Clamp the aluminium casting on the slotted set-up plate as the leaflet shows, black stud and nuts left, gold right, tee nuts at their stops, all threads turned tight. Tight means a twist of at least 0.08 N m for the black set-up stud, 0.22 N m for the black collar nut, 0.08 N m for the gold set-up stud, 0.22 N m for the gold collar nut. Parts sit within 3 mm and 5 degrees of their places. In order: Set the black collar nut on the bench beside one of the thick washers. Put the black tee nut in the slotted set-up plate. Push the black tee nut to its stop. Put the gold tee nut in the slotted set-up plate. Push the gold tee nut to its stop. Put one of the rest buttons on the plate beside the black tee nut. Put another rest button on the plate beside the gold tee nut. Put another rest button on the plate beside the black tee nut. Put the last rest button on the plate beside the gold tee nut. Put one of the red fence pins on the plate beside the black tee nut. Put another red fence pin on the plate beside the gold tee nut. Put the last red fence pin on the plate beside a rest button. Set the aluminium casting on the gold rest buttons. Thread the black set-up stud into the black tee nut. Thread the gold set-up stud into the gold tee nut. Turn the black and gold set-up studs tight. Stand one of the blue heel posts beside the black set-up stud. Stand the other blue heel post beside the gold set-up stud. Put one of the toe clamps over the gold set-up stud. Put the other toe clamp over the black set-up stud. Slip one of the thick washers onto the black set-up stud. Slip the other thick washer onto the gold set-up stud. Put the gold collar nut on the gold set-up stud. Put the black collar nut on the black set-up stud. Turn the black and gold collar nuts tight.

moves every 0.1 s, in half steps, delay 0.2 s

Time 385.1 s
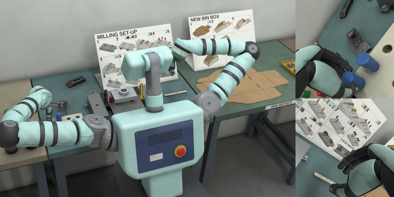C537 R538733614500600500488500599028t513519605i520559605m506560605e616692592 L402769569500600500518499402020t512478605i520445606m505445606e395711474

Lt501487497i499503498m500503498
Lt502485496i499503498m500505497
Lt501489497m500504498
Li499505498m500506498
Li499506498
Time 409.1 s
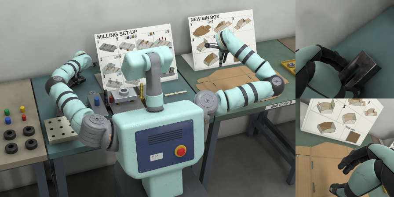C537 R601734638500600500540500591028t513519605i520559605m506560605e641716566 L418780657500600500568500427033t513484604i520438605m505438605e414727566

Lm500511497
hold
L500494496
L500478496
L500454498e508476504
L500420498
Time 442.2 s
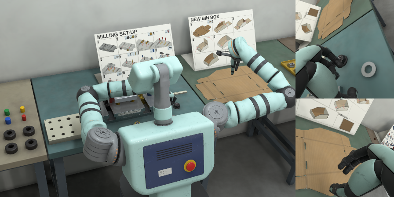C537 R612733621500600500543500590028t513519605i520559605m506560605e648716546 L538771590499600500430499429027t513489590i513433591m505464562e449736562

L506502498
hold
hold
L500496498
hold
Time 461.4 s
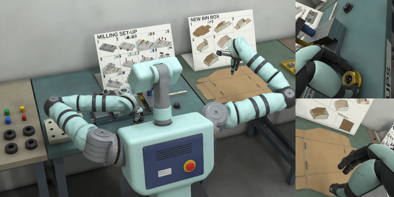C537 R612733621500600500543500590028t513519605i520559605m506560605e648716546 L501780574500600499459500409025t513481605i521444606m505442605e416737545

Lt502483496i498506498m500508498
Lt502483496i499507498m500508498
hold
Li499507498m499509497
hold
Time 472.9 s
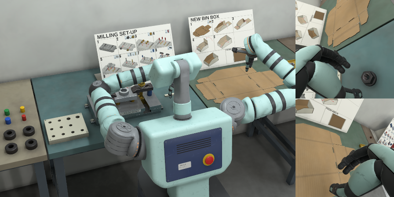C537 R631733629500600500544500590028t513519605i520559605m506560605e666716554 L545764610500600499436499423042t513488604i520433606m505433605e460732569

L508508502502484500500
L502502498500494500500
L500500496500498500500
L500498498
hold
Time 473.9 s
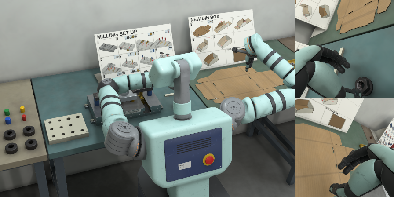C537 R631733629500600500544500590028t513519605i520559605m506560605e666716554 L549771612500600500462500408042t513488604i520433606m505433605e468731571

L496536498
L498526496
L500512496
hold
hold
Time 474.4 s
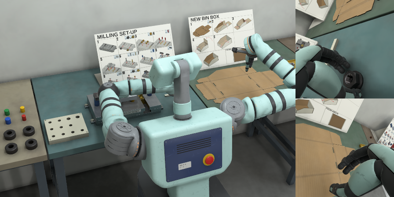C537 R631733629500600500544500590028t513519605i520559605m506560605e666716554 L549780612500600499467499406042t513488604i520433606m505433605e468736571

Lt500497500i500503500m500503500
Lt500495500i500505500m500505500
Lt500495500i500506500
Lt500496500i500506500m501505500
Lt500496500i500506500m501505500
Lt500496500i500506500m500505500
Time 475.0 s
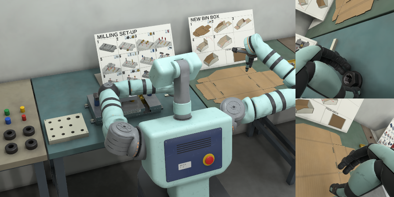C537 R631733629500600500544500590028t513519605i520559605m506560605e666716554 L549780612500600500467500406033t513484604i520439606m505438605e468737571

Lt500496500i500506500m500505500
Lt500496500i500506500m500505500
Lt500501500i500501499m500503500
Lt500493499i499504499m500502499
Lt501486497i499506498m499504498
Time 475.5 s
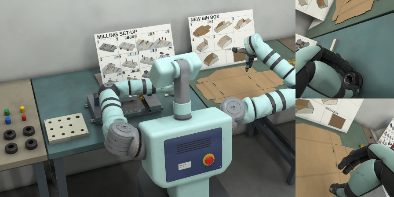C537 R631733629500600500544500590028t513519605i520559605m506560605e666716554 L549780612500600500467500406024t513482605i520445606m506444606e468737571

Lt502481495i499508498m499507497
hold
Lt502482495i499509497m500509496
hold
hold
hold
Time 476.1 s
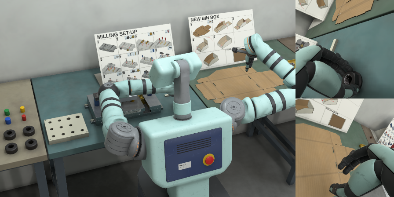C537 R631733629500600500544500590028t513519605i520559605m506560605e666716554 L549780612500600500467500406022t513480604i520446606m505444606e468737571

hold
L500498498
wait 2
L498480498
L496458496500498500500
L480436489502488500500
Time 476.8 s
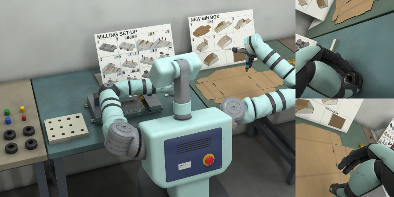C537 R631733629500600500544500590028t513519605i520559605m506560605e666716554 L549780612500600499467499406022t513480604i521446605m505444605e468737571

L457424480502478500500
L437432468500468500500
L422446461498458500500
L412456459498452500500
L408460458500450502500
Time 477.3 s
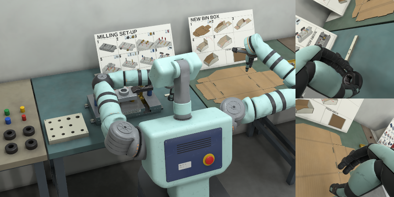C537 R631733629500600500544500590028t513519605i520559605m506560605e666716554 L538764608500600500486500401022t513480604i521446605m506444605e462724569

L404462460500448502500
L403460464498448500500
L401460472498448500500
L397460478498446502500
L397462486498446502500e464458447
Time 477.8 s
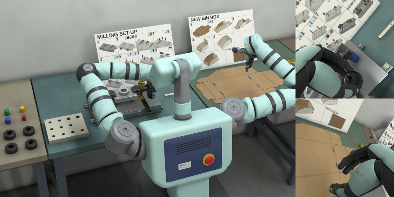C537 R631733629500600500544500590028t513519605i520559605m506560605e666716554 L513754598501600501532500405022t512480604i521446605m506444605e449704558

L398460492498448502500e466468449
L396462500498448502500
L396462504500448502500
L400464506500452502500t503482495
L406470508500454502500
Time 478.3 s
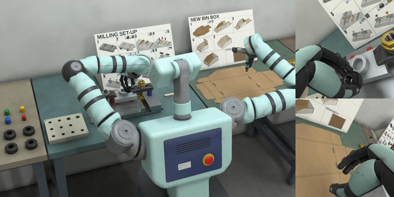C537 R631733629500600500544500590028t513519605i520559605m506560605e666717554 L486744596500600500573500432022t512480604i521446605m506444605e439693543

L412488507500456502500
L422506507500462502500
L450522504500476500500
L480530499500490500500e490522510
L494520496
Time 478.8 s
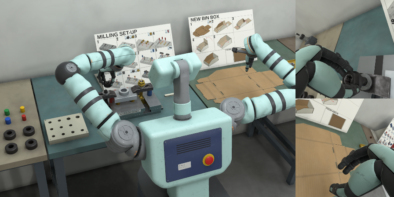C537 R631733629500600500544500590028t513519605i520559605m506560605e666717554 L463742598500600500593500464022t513480604i521446605m506444605e435689534

L498508498
hold
hold
hold
L500504500502500500500
L502510504
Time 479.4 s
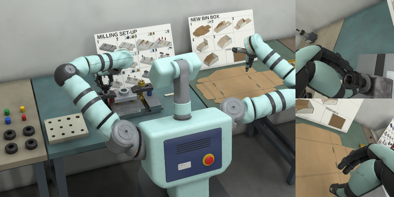C537 R631733629500600500544500590028t513519605i520559605m506560605e666716554 L462746598500600500594500466022t513480604i521446605m506444605e434692536

L502512504
L500510500502504500500
L500506498502522500500
L500502498500546498500
L500502498498574498500
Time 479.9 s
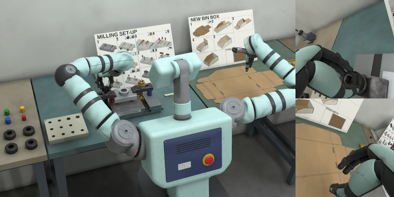C537 R631733629500600500544500590028t513519605i520559605m506560605e666716554 L462749599500600501594500465022t513480604i521446605m505444605e433694537

L500504498500596498500
L500502498500608498500
L500502496500610500500
L500502496502610500500
L502502498500610498500
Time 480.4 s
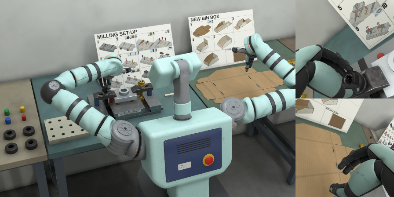C537 R631733629500600500544500590028t513519605i520559605m506560605e666716554 L463749600501600500548499412022t513480604i521446605m505443605e420707526

L500502498500608500500
L500502498502608500500
L500502496500608498500
L500502496500604498500
L500502498500586498500
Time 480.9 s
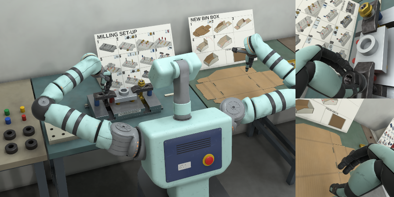C537 R631733629500600500544500590028t513519605i520559605m506560605e666716554 L463749599500600499450499413022t514480604i521446605m505444605e414718518

L500502498500564498500
L500502498500536500500
hold
hold
L500498498
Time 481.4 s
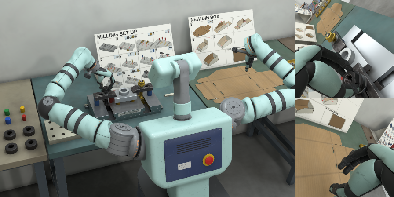C537 R631733629500600500544500590028t513519605i520559605m506560605e666716554 L463749599500600499407500464022t515480604i521446605m505444605e416724528

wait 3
L500496498
hold
hold
Lt500483496i498509498
hold
R488496496500496500500 Lt500492498i499504499m500504498
R470496495500488500500 L500498498t500500499i501500500m500499500
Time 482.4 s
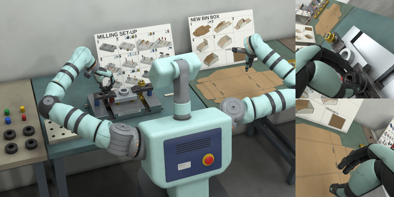C537 R631733629500600500544500590028t513519605i520559605m506560605e666716554 L463749599500600499406500465022t514480605i521446606m505444605e417724528

R442496492500478500500t500494500i500506500m500506500 Lt500501500i501499500
R416498489500468500500t500493500i500507500m500507500 Lt500501500i500498499m500498500
R399498488500462500500 Lt500502500i500498499m500497500
R391496486500460502500 Lt500503500i500496500m500496500
R391496486500458502500 Lt499508500i500490500m500491500
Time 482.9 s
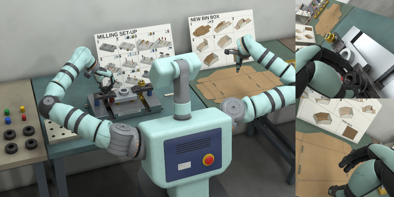C537 R616733627501600500525500597039t513514605i520565605m506565606e665715558 L463749599500600499406500465026t514482605i521444605m505442605e417724528

R391496486500458502500 Lt499505500i499491500
R391496486500458502500 L500498496500486500500t499503500m500495500
R391496486500458502500 L500500498500462500500t499500500
R391498486500458502500e454470556 L498500498502434500500
R391498486500458502500e448466554 L498498496502408502500
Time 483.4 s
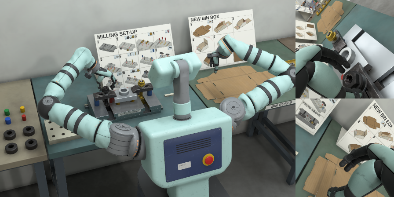C537 R586733624501600500487500599042t513512605i520566605m506567606e658708571 L463749599500600498410500457042t514488604i520434605m506434605e416724527

R391496484500458502500 L498496496500394502500
R391496486500458502500 L500496496502392500500
R391498488500458502500 L500496498502390500500
R392498490500458502500 L500496500502388500500
R391498488500458502500 L502496502502388500500
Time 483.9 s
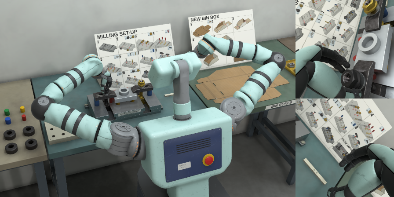C537 R557733621501600500450500587042t513512605i520566605m506567606e643700586 L463750599500600499478499403042t513488605i520434605m505434605e414716517

R391498488500458502500e420488545 L500494500500390500500
R393496488500458502500 L500494498500404502500
R393496486500458502500 L500494498500426502500
R391500486500460502500 L500494498500454502500
R393504488500460502500 L500496498500480502500
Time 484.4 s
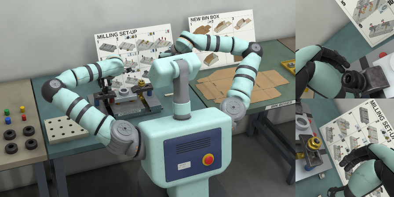C537 R527733618501600499420501561042t513512605i520566605m506567606e622696598 L463749599501600500567500426042t513488605i520434605m505433605e422705528

R412528489502466504500
R438562492502476504500
R466570495500486502500
R490556498
R500534498
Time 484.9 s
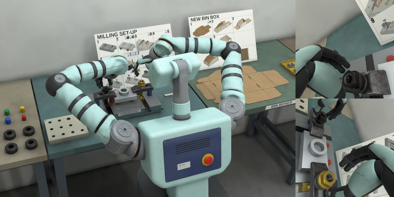C537 R504743615501600500406501535042t513512605i520566605m506567606e601700606 L462749599500600500577500437042t513488605i520434605m505433605e426701532

hold
hold
hold
hold
hold
L502496498
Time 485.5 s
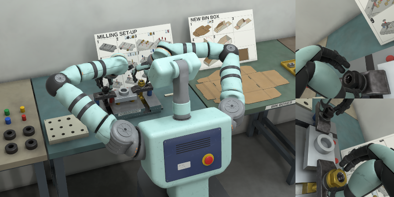C537 R503749615500600500406500533042t513512605i520566605m506567606e600705608 L462749599500600500577500437042t513488605i520434605m505433605e426701532

hold
R504498500 L504496498
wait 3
Rt500503500i500497500m499497500 L502496500t500497500i500503500m500503500
Rt500505500i500498500 Lt500496500i500502500m500502500
R500498498t500503500i500498500 L502496500t500498500
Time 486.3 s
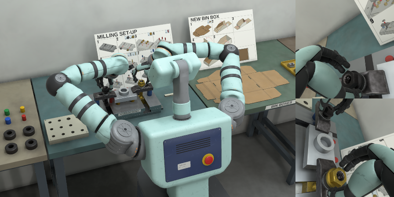C537 R504749615500600500406500533042t513512605i520566605m506567606e600705608 L463749599500600500577500437042t513488605i520434605m505434605e426701532

R500498498502500500500t500507500i500494500m500494500 L502496502t500493500i500506500m500506500
Rt500505500 Lt500492500i500508500m500508500
R502498498i500494500m500494500 L502496498500502500500t500495499i500502500m500502500
Rt500504500i500494500m500494500 Lt500491498i499503499m500503499
R500498498500506502500t500505500 L502498498500506500500t500488497i499503499m500503498
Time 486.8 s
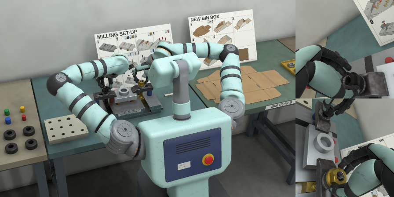C537 R504749615500600500406500534028t513519605i520559606m505560606e600705608 L463749600500600500577500436027t513481605i520441605m505441605e427701533

R500498498500524502500t500502499i500498499m500499499 L502498500500522500500
R500498498500544500500t501507498i499497499m500497498 L500498500500544500500t501489497i500505499m500506498
R500500498500572498500t502512496i499495498m500494497 L500498498500572498500t501489497
R500500498500594498500t502514497i499494499 L498498498500596498500
R500498498500606500500m500493498 L498498498502606500500t498489497i500502500m500505499
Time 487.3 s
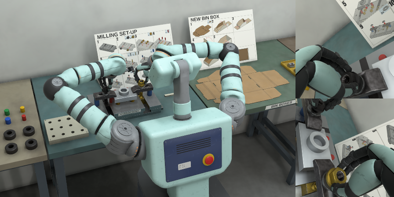C537 R504749615500600500417500556023t512521604i520556605m505557605e598702607 L464749600500600500559500419020t514477604i519445604m505442604e424704530

R500498498500608500500t503513497 L498498500502608500500
R500500500500606500500 L498498502500608500500i500501500
R500500500500608498500t504513497m500492497 L498498502502608500500
R500500500500608498500 L498498504502608498500t496488497
R500500500500604498500 L500498504500604498500t495488497m500503499
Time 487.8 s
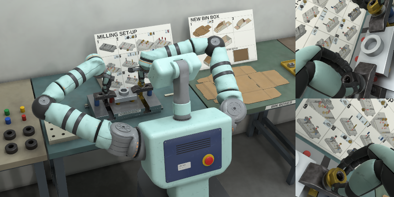C537 R504749615500600500500500600022t511522604i520555605m505557605e580691600 L464749599499600499465499406019t516478604i520447604m506444604e415716518

R500500500500584500500 L500498506502586498500t494488497
R500500500500560500500t504510498i499496499m500494498 L502498506502562498500t495491498m500502500
R502500500500532500500t502503499i500499499m500498499 L504498504500532500500t498497499i500501500m500501500
R502500502500504500500t501499500i500501500m500501500 L504498504500506500500t500501500i499500500m500499500
R500500502500476500500t501499500i500501500 L504498504500478500500i500499500m500498500
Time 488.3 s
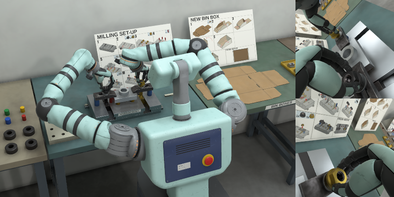C537 R504749615500600500570500572022t510522604i520555605m505557606e561690592 L463749599500600500410500456020t517478604i520446604m506444604e416725526

R500498500500454500500t501498500i500502500m500503500 L504498502500454500500t499501500i500498500m500497500
R502498498498426500500t501498500i500503500m500503500 L502498500500426502500t499501500i500498500m500497500
R504498498498404500500t501495500i500507500m500506500 L502498500500404502500t499503500i500495500m500495500
R504498498500396500500t502495500e586514541 L506496500500396500500t497503500m500496501
R504496500500394502500t502496500m500503500 L506496498500396498500t496503500i500495501m500497501
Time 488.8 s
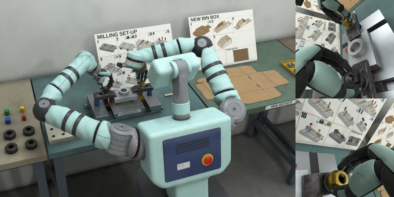C537 R503750615501600500534500594029t511517604i520558605m505560605e566689594 L463749600499600499436499423027t517482605i520443604m506441604e414722521

R502498500500392500500t502499500 L504496500502394500500m500498501
R502498498500394500500t501504500i500497500m500497500 L502496500502394500500t498498500i500501501m500502501
R502498498498394500500t500506500i500495500m500495500 L502496498500394500500i500505500m500505500e536452553
R502496498498396502500m500495500 L502496498500398500500i500506500
R502496500500416502500t500504500i500495500m500495500 L502494500500416502500i500506500m500506500
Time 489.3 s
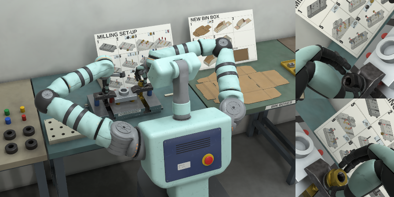C537 R504750615501600501440500580034t513516604i520562605m505563605e590695604 L463750600501600500530499404034t512485605i520438606m506438606e417712522

R502496502500440502500t500498500i500495500m500495500 L500496498500438502500t501496500i500501500m500501500
R500496500498468502500t500502500i499499500m500499500 L500496498500468502500t501491499i500502499m500503499
R500498498500494502500t500508498i499498499m500498498 L500498496498494502500t501487497i499504498m499505497
R500498498500522500500t501513497i499496498m500496497 L500498496498520500500t501487497i499505499m499506498
R500498498500546500500t501511498m500496498 L502498498500546500500t500487497i499505499m499508498
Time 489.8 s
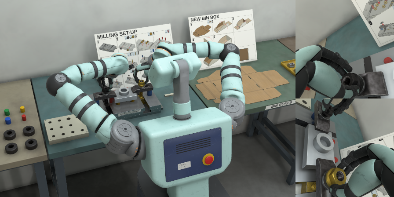C537 R504750615499600500406499534026t513518604i520557605m505557605e600703608 L463749600500600501576500435024t513481605i520444605m506443605e426701532

R500498496500572500500t501508499 L500498498500574500500t499489497m500509497
R500498498500594498500t502509499i499495500m500495499 L500498498500596498500i500505499
R500498498500606500500t502511498m500494499 L500498498500606498500t498489497i500504499
R500498498500608500500t503512497i499494499m500494498 L498498498500608500500m500509497
R500500500500608500500 L498498500502608500500
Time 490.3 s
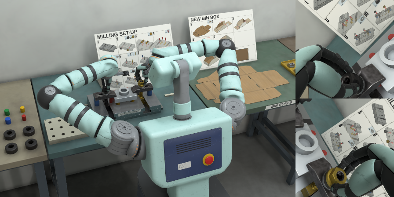C537 R504750615500600500443500582024t512520604i520556605m505557605e593696605 L464749600500600499525499403021t514479604i520448604m505443605e419710524

R500500500500608498500 L498498500502608500500
R500500498500608498500 L496498502500606498500
R500500498502604498500 L498498504500604498500t495487497m500507497
R500498500502586500500 L498498504502586498500
R500498500500562500500t503509498i499496499m500495499 L500498504502562500500t495490497i499502499m500505498
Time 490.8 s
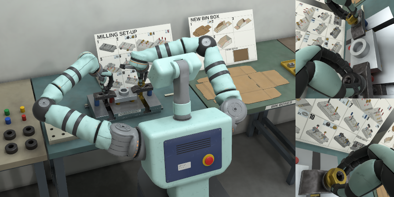C537 R504750615500600500539500592024t511520604i520556605m505556605e570689595 L464749599500600499432499427021t517480604i520448604m505444605e414720520

R500498498500532500500t502503500i500499500m500498500 L500500502500534500500t498497500i500501500m500502500
Rt501499500i500501500m500501500 L500498502500510500500t500501500i500499500m499500500
Rt501498500i500501500 Lt500501500i500499500m500499500
R500498498t501498500i500502500m500502500 Lt499502500i500498500m500498500
Rt501498500i500502500m500503500 Lt499502500i500498500m500497500
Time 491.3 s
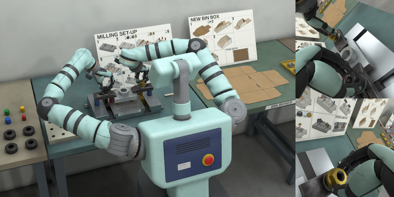C537 R504750615501600500571499571026t510519604i520557605m505557605e559689590 L463749599500600500409500457023t518481605i520447605m505444605e416724526

Rt500496500i500504500m500504500 L502498498t498505500i500493500m500493500
R504498498 Lt496505500i500491501
Rt501498500i500504500m500503500 Lt495504500i500491501m500496500
R504498498 Lt496500500i500496500
R506498498 Lt498498500i500499500
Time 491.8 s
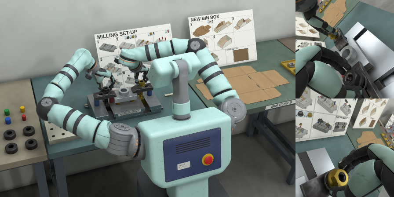C537 R504750615501600500571499571034t511515604i520561605m505562605e559689590 L463749600500600500410500457036t516487605i520439605m505437605e416724526

hold
hold
hold
R502496500500478500500e512506512 L502496500500478500500
R502496500500450500500 L502496500500452500500
R502496498500424500500 L504496498500426502500
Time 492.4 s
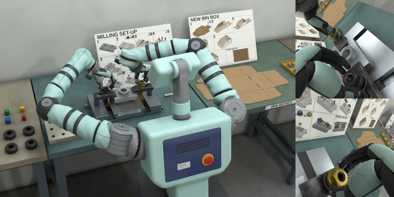C537 R504750615501600500571499571036t512515604i520563605m505563605e560689590 L463749599500600500410500457036t513485605i520436605m505436605e416724526

R504496498500406500500 L504496498500406502500
R504496500498396500500 L504496498500396500500
R502496500498394502500 L502496498500394498500
R502498500500394502500e590540543 L500498500500394500500
R502498502500396500500t501503500i500497500m500497500 L502496500500392500500t499497500i500503500m500503500
